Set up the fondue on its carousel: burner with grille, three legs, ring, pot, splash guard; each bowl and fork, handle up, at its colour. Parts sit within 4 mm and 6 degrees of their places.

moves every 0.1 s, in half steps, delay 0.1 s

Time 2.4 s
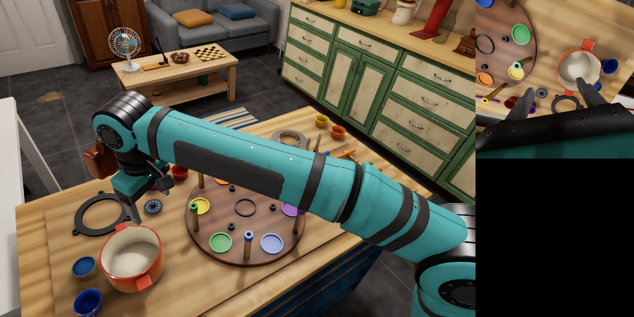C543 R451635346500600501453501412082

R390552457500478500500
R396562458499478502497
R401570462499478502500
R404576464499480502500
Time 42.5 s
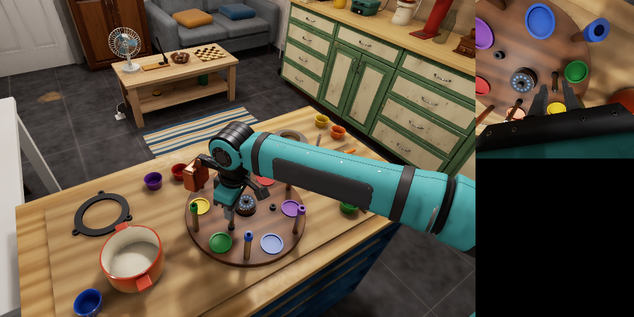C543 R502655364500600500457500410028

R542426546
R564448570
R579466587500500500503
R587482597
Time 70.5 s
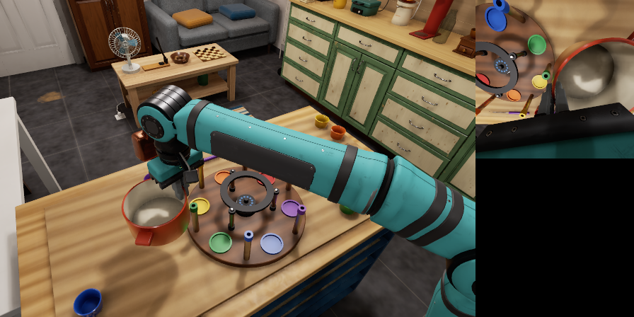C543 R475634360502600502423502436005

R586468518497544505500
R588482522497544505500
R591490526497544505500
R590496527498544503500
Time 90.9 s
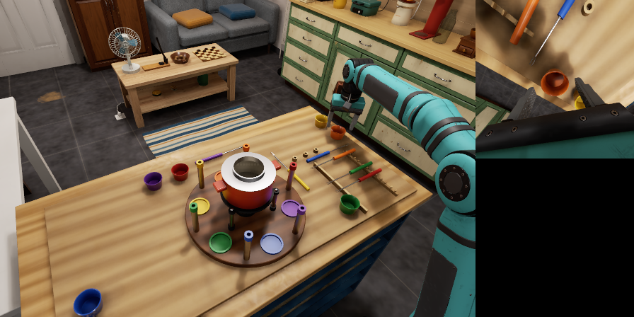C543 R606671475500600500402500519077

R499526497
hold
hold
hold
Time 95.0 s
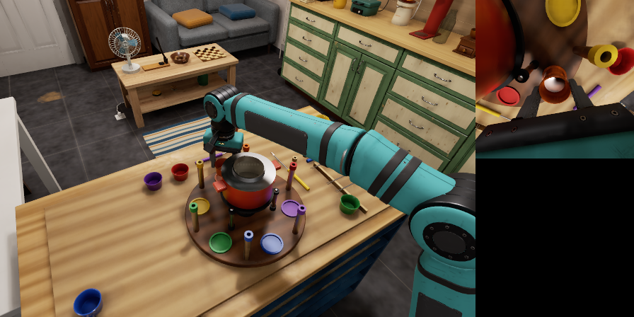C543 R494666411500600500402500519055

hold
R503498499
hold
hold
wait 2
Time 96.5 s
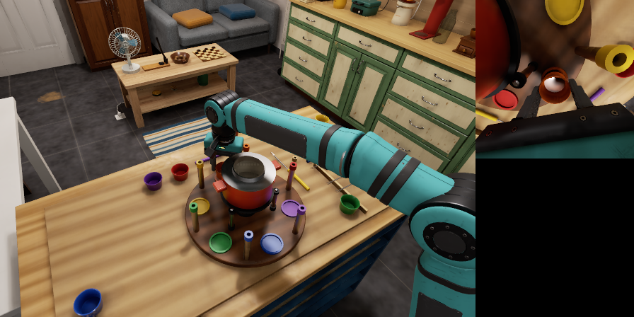C543 R495667411500600500402500519055

R501508498
R501510498
R501510498
R503512499
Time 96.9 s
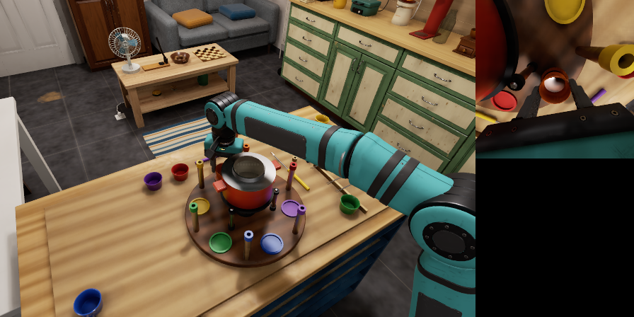C543 R495669411500600500402500519055

R503510499
R503506499
hold
hold
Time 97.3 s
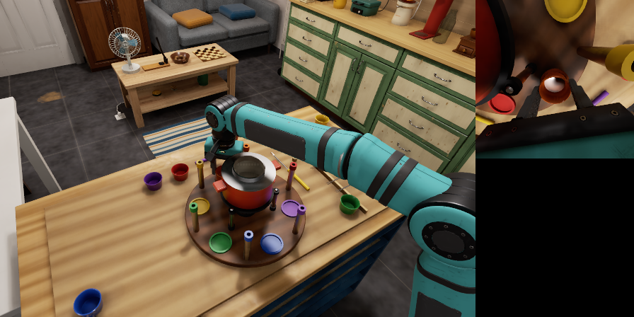C543 R495671411500600500402500519055

R501500498500500500514
hold
hold
hold
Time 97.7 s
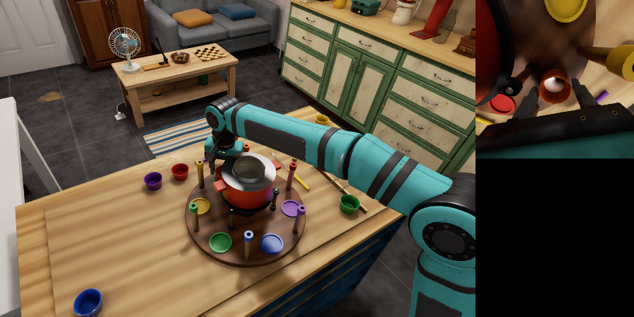C543 R495671411500600500402500519069

R503496499
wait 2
R503478499
R498460499500502500500
R484442502496504502500
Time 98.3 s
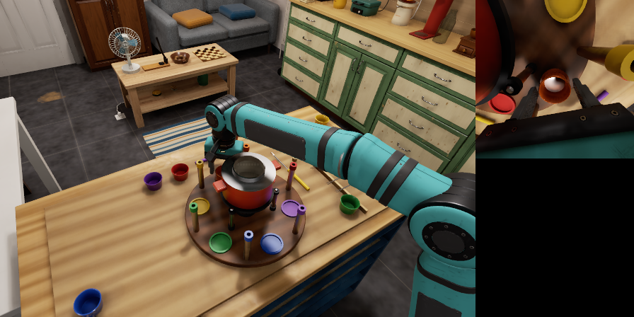C543 R495669411500600500402500519069

R463442502489508502503
R431460507481514504500
R405484510475520505500
R389500513471522508500
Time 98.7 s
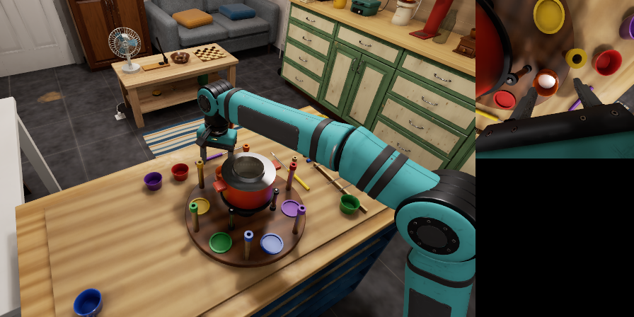C543 R484661412497600491403500526072

R384506513470524509504
R392506511471522512500
R405504510473520511500
R429502506480514509500
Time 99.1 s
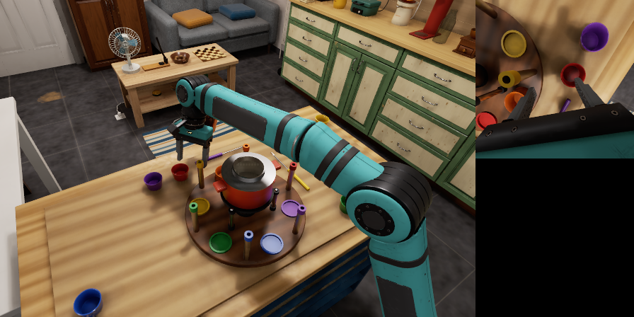C543 R465663415489596475408500539076

R449500505487510506500
R473498501492506505500
hold
R500496500
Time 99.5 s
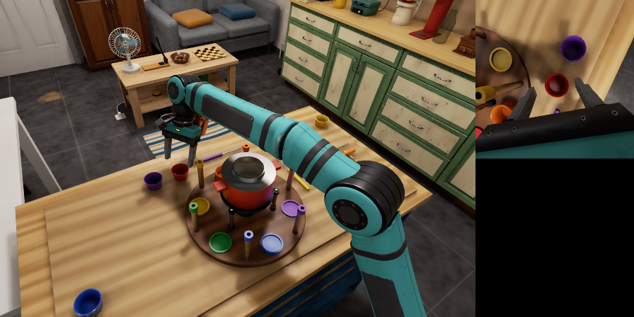C543 R458663415485594469410500543076

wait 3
R503498499
hold
hold
R503514499
R503532499
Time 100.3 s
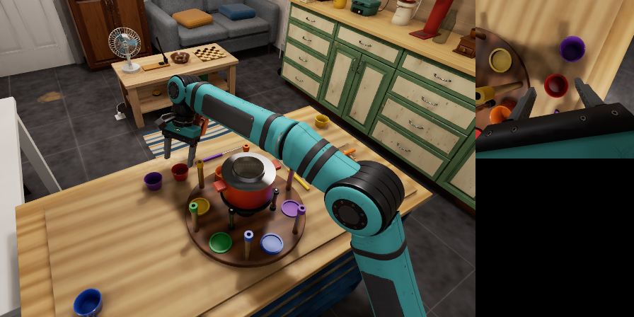C543 R458663415485594469410500543076

R503550499
R503552499
R503540499
R503524499
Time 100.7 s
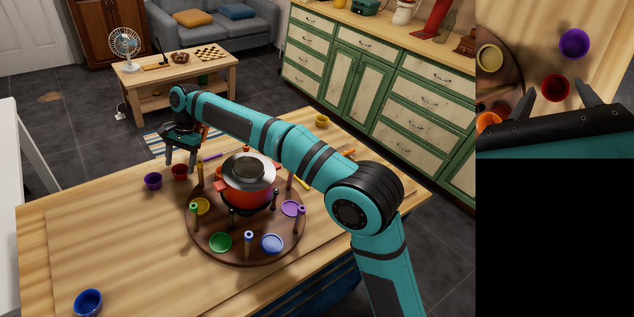C543 R458672415485594469410500543076

R503510499
hold
hold
hold
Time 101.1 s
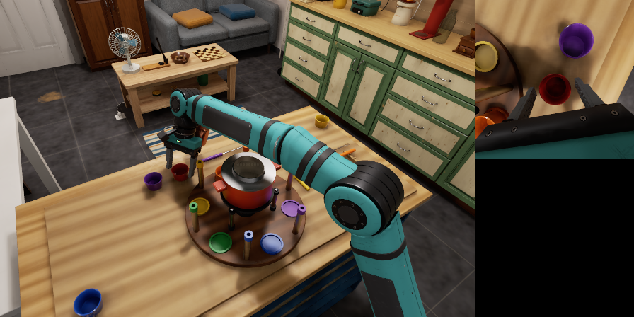C543 R458674415485594469410500543076

R503496499500500500460
R503496499500500500460
R503496499500500500460
R501498498500500500490
R503494499500500500490
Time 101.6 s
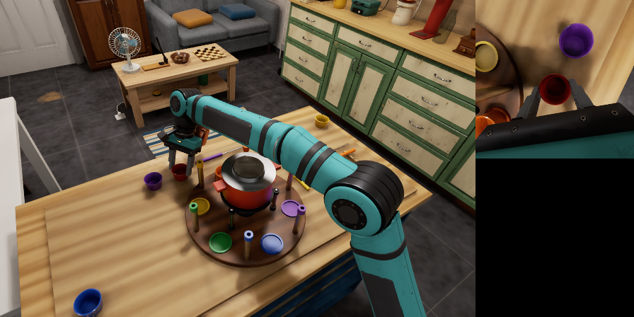C543 R458674415485594469410500543055

R504474501500500500490
R513454506
R541446522
R575454539
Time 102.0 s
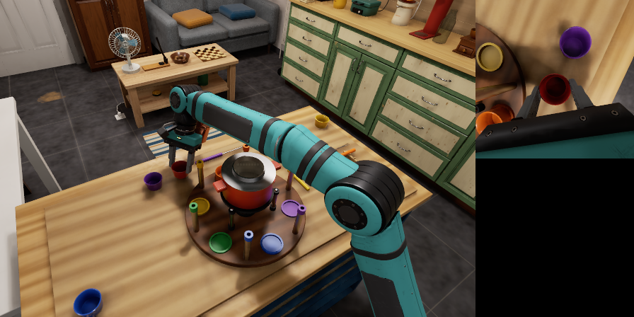C543 R460669416486594469410500543055

R604470553
R616478556
R620486557500500500500
R622488555
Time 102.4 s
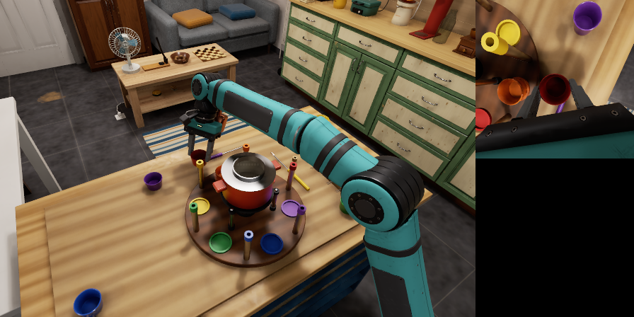C543 R479665426485594469410500543055

R625488550500500500500
R625488546
R628488538
R628488526500500500500
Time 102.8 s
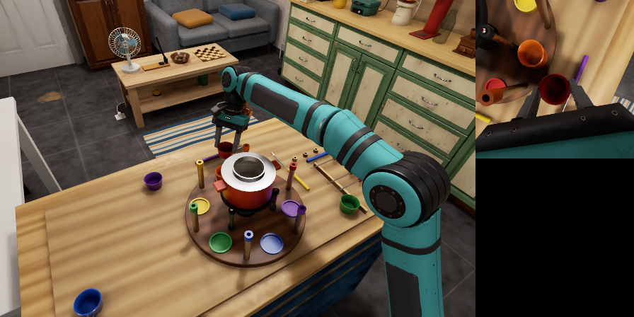C543 R501663434484594469410500544055

R629488500
R625488474
R607488438
R583488409
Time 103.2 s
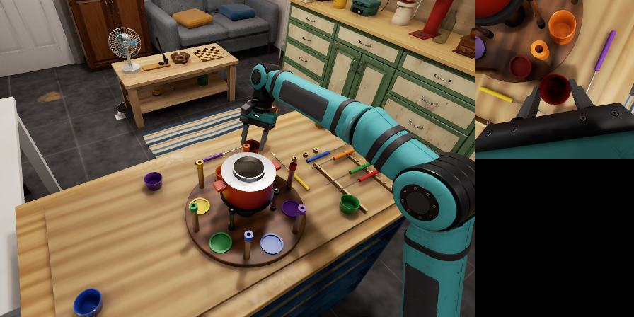C543 R522662431484594469410499544055

R553492386
R529500383502500497500
R510520411
R502534449
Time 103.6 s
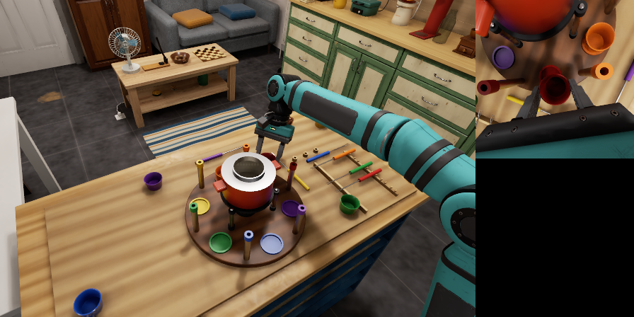C543 R529662412485594470410500544055

R499532483
R501518496
R501502498
hold
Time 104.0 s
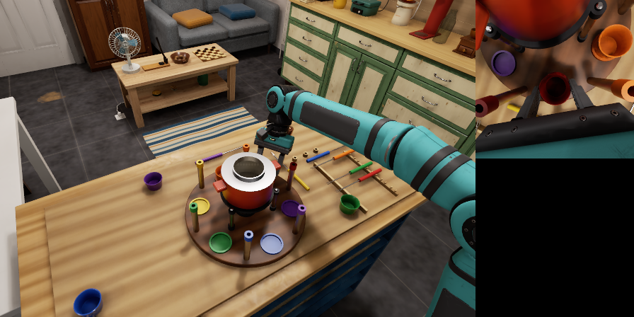C543 R529666410485594469410500544055

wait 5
R499498497
hold
hold
hold
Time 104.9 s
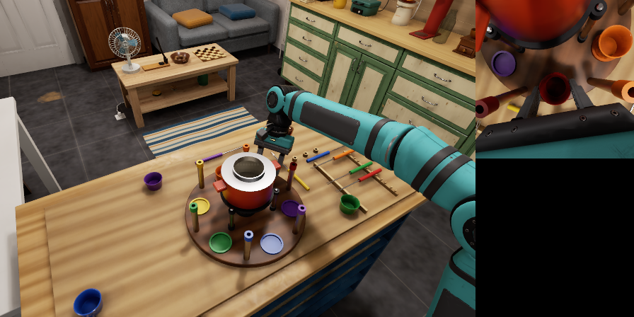C543 R529666410485594469410500544055

hold
R501500498
R501504498
R501510498
R501512498
R501512498
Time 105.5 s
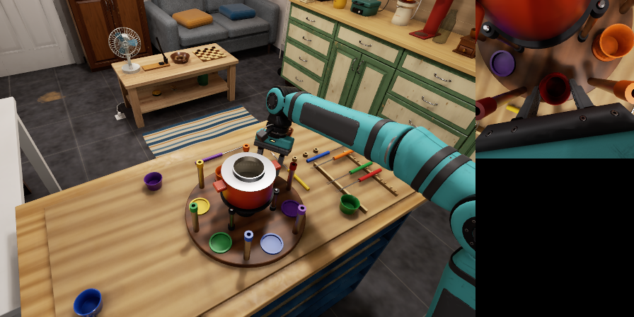C543 R529668410485594469410500544055

R501510498
R499510497
R499506497
hold
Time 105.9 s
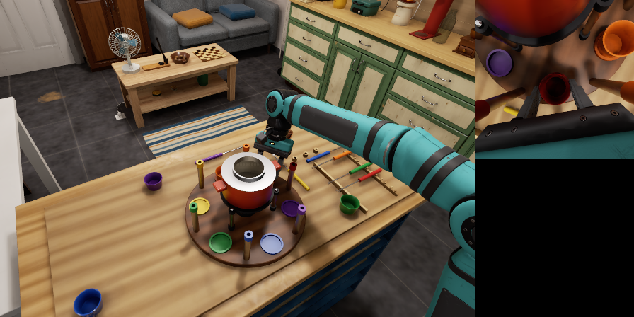C543 R529670410485594469410500544055

R501500498
hold
hold
R501500498502500501514
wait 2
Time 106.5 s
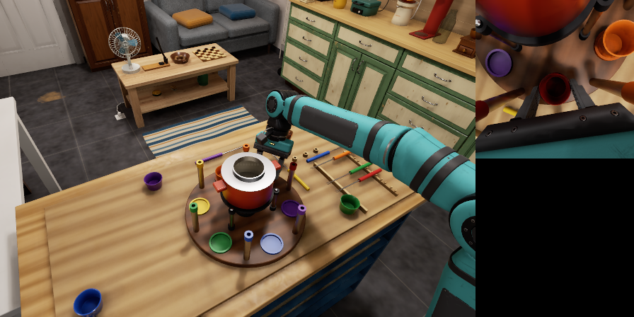C543 R529670410485594470410500544069

hold
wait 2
R501476498
R503454502500498500500
R517438518500488500500
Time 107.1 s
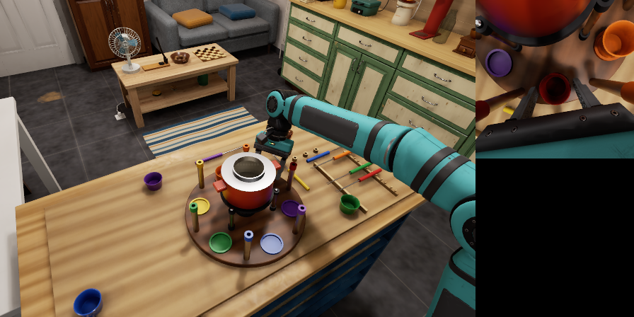C543 R529667410485594470410500544069

R533442538500478500500
R549462561500466500500
R561482575500458500500
R566496581500454500500
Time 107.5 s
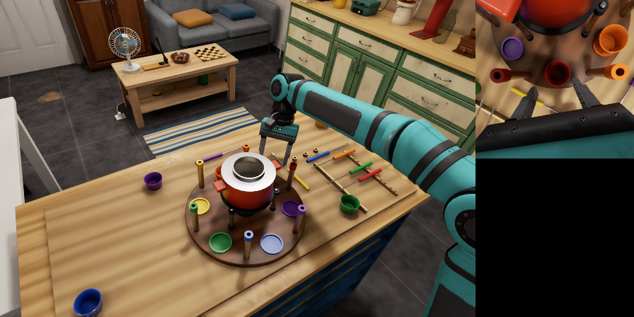C543 R536660419490594468404499527069

R570502584498454499503
R568502583500454500500
R570502584501454498500
R568502583501452498500
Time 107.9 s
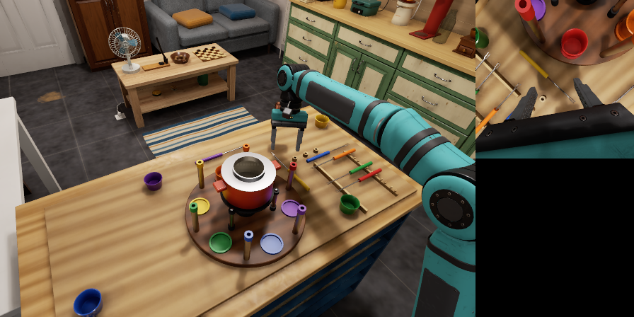C543 R548661434500594466400499499072

R570502584501454498500
R567502584500454500500
R569502585500454500500
R567500584500452500500
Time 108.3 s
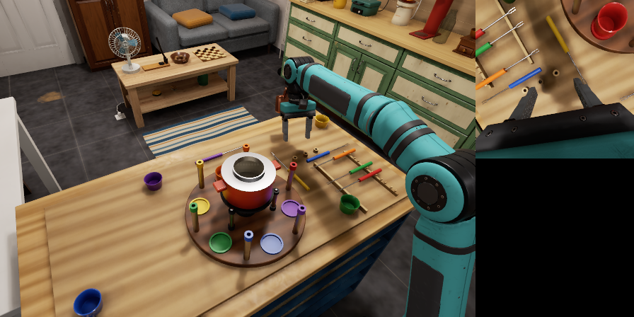C543 R560661449509594467404499471072

R567502584501452498503
R567500584501454498500
R566502586501454498500
R566502586501454498500
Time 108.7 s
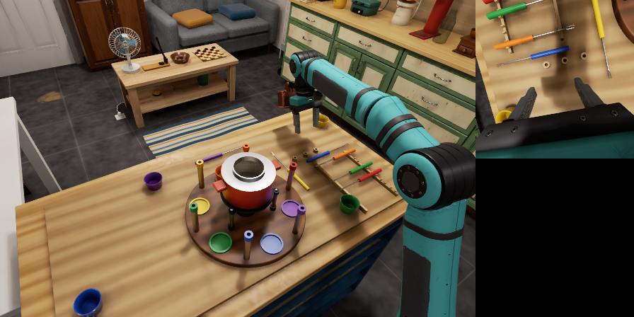C543 R573662465518594471417499445075

R566502586501452498500
R567500584501454498500
R566500586501454498500
R564500582500456500500
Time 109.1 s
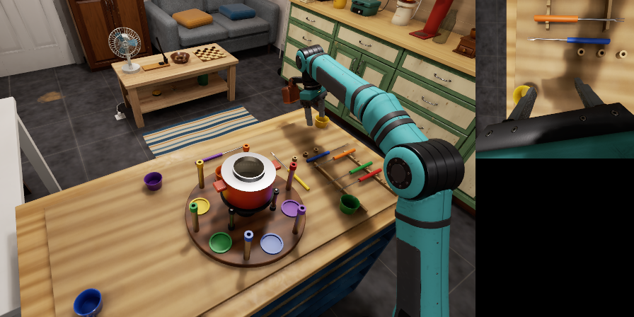C543 R585662480526594478436500423075

R560500577500458500500
R546500561500466500500
R534498543503476499500
R516498523503486499500
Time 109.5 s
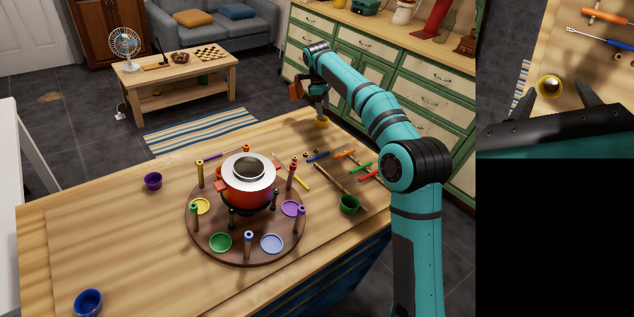C543 R594663492530594484454499411075

hold
hold
hold
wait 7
R498514496
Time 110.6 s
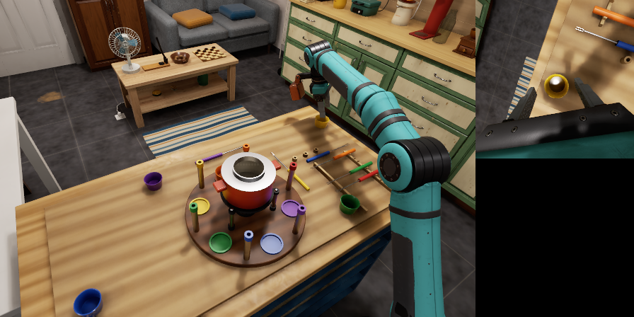C543 R595663494531594485456500410075

R497532498
R497548498
R498550499
R499540497
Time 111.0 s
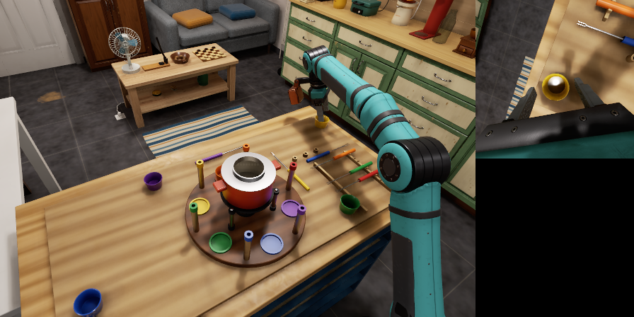C543 R594670494531594485456500410075

R499526497
R499510497
hold
hold
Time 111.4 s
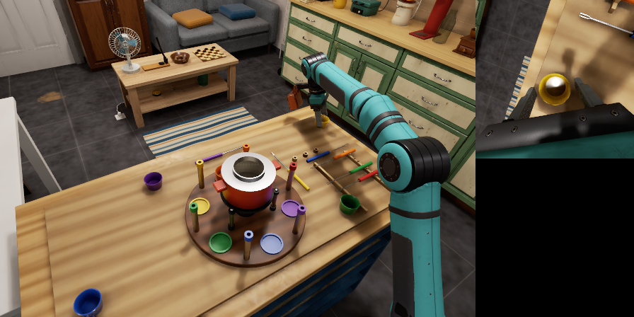C543 R594674494531594485456500410075

hold
R499496497500500500460
R499496497500500500460
R499498497500500500460
R501498498500500500490
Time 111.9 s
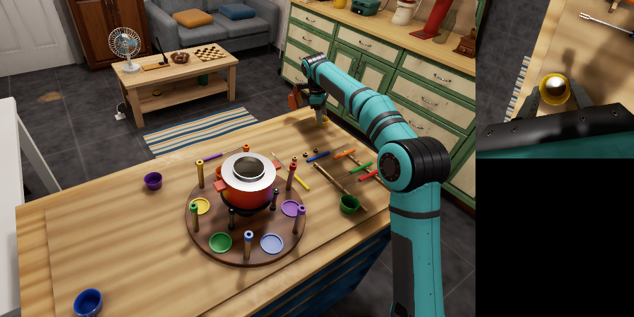C543 R594674494530594485456500410055

R499484497500500500490
R496462495500500500490
R480442480502498501500
R455436456502496504500
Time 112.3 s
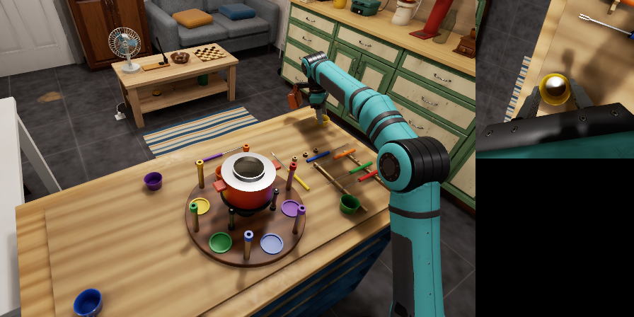C543 R594671494530594485456500410055

R428440431502494504500
R410450418502492504500
R404456413501492506500
R402460412503492507500
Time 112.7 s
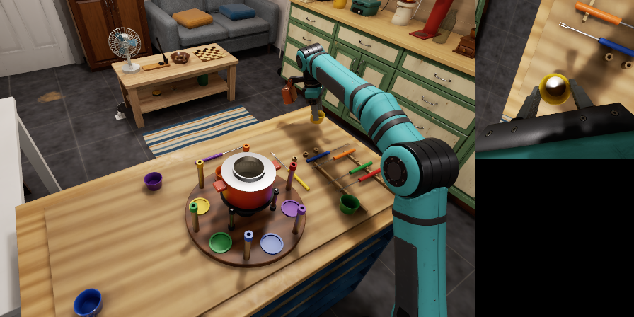C543 R581661482529595488460500408055

R402460412503492507500
R400460411501490506500
R400460411501490506500
R400460411501490506500
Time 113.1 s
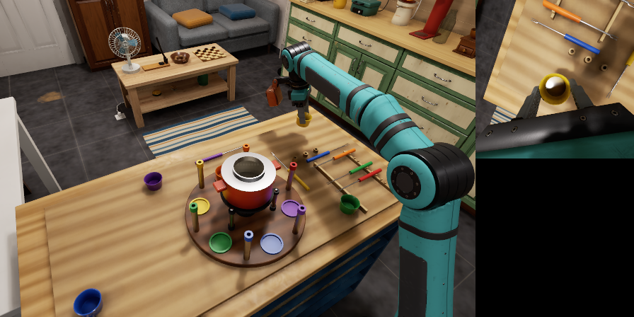C543 R564655468527596491465500406055

R402460412501490506500
R402460412501490503500
R402460412501490503500
R400460411501490503500
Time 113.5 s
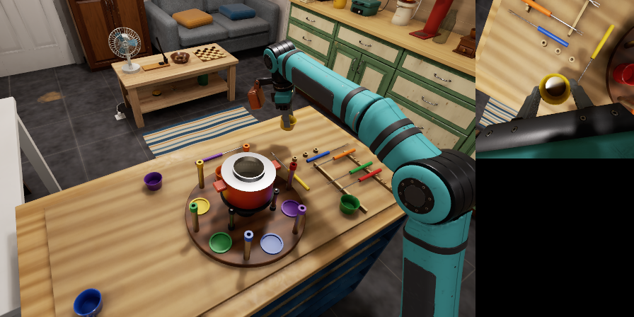C543 R546648453525597493471501404055

R400460411499490504500
R402460412499490502500
R402460412499488502500
R404462413499490502500
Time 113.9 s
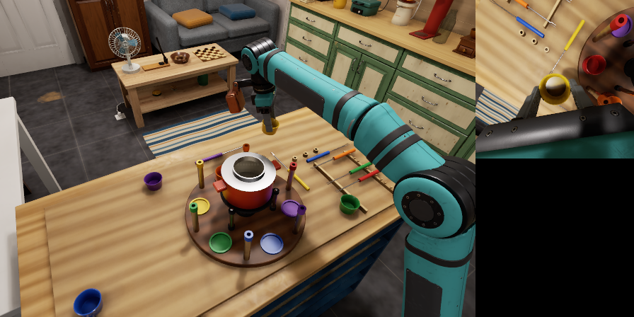C543 R528642438524597495478501403055

R402462412501490503500
R405464412501490503500
R404464409499490502500
R407466408499492502500
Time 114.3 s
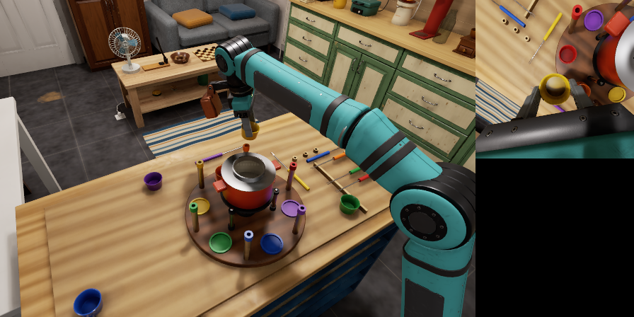C543 R511636422524597497484501401055

R405468407499494502500
R408470407499494502500
R410478403499494502500
R414488401
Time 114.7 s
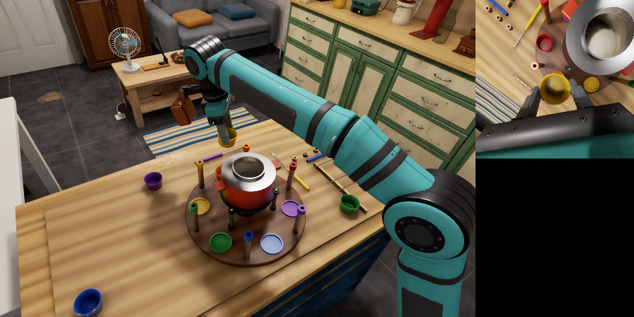C543 R494630406523597498489500401055

R423514402499494497500
R436546408499490494500
R455582423498484492500
R473604439499482490500
